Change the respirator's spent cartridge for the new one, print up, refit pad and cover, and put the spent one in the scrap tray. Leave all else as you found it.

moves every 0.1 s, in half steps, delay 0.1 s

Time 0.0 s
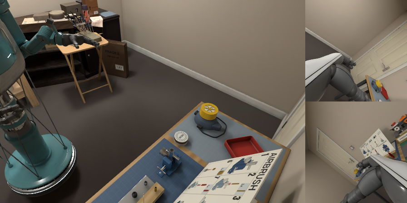C541 R390598361555494583584502445096t515488623i521606624m504606625e276613357 L423602471576511436439476424096t515512623i521394624m504394625e313626508

hold
R501506512497500501500 L500502500504508500500
R504516529492498503500 L501506503513522497500
R507528553486496506500 L501512507522538495500
R511540572481494511500 L503516508530550495500
R513548582479494512500 L503516508532558494500
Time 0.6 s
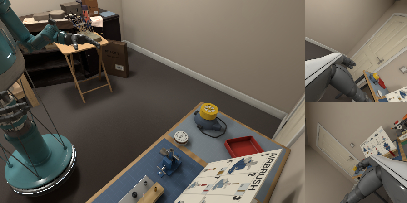C541 R391603369553502585585501447096t515488623i521606624m504606625e275613358 L423604471562518423424486436096t515512623i521394624m504394625e316623521

R513550587477492511500 L504516506534560495500
R514548585477492511500 L504518506534560495500
R513546582479494512500e518516518 L504518506533556496500
R511542572479494510500e519514512 L503514508529550496500e573372570
R507534557482494509500e517512511 L501510507524540496500e558398540
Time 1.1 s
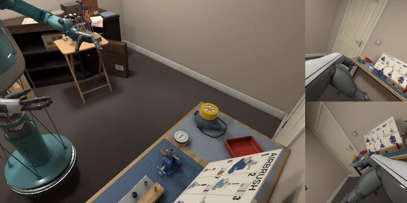C541 R395618394546526585588499453096t515488623i521606624m504606625e279616361 L422610471514544411401505486096t515512623i521394624m504394625e337588559

R506526546487496507500e515510514 L502508505520532496500e547418521
R506524541488498505500e513510513 L503508504517528497500
R505526543487496507500e516512517 L504508504519528498500
R508534555485494508500e522514522 L504512502523538498500
R512540571482494509500e529516528 L500512496527550495500
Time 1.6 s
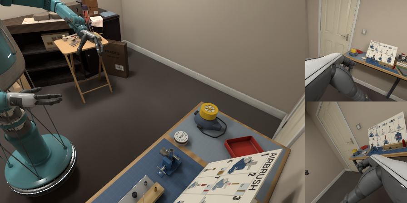C541 R396626407541539583590500456096t515488623i521606624m504606625e284619366 L422613473490560420402507517096t515512623i521394624m504394625e348574561

R512544580479494510500e535518529 L498514495530556495500
R511546581477494511500e540520527 L500514496532556494500
R511540568480494508500e539516520 L499512497528550494500
R509528549486496506500e532510512 L499510497521538497500
R504516529491498504500e520506505 L500506500514522498500
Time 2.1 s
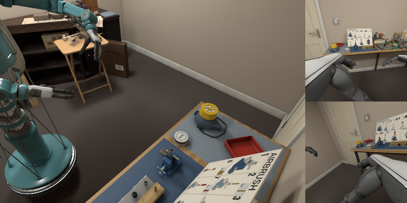C541 R399636424533555577592500460096t515488623i521606624m504606625e292623372 L421617473464576446418502558096t515512623i521394624m504394625e358576553

R501506512 L500502500
hold
hold
hold
B501501499
B504505495
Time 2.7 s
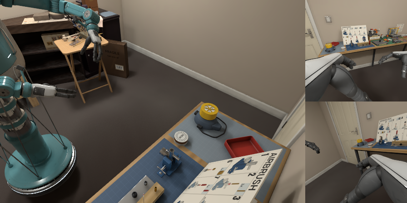C541 R399638427532557575592500461096t515488623i521606624m504606625e295624373 L421617473461579452422500563096t515512623i521394624m504394625e361575551

B508509490
B512513486
B515517482
B518521478
B522525473
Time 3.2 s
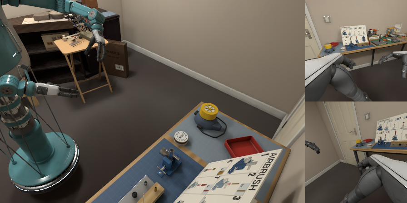C541 R404638428535557574590500457096t515488623i521606624m504606625e297624379 L427617474459579454425500566096t515512623i521394624m504394625e371575554

B525528469
B528531466
B532534463
B535537459
L502502501 B537540456
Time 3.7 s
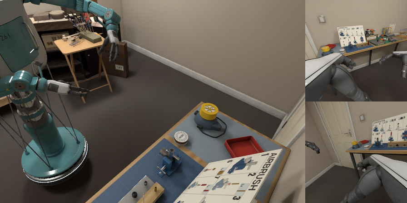C541 R418638432545557568583500445096t515488623i521606624m504606625e307624400 L448617474454579460435500576096t515512623i521394624m504394625e407575561

B539543453
B542545451
B544546448
B545548446
B547550445
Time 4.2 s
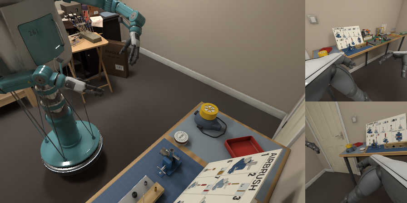C541 R436638434556557560573500431096t515488623i521606624m504606625e320624419 L473617470447579468449500586096t515512623i521394624m504394625e443575563

B548551444
B549551443
B549552442
B550552441
B550552441
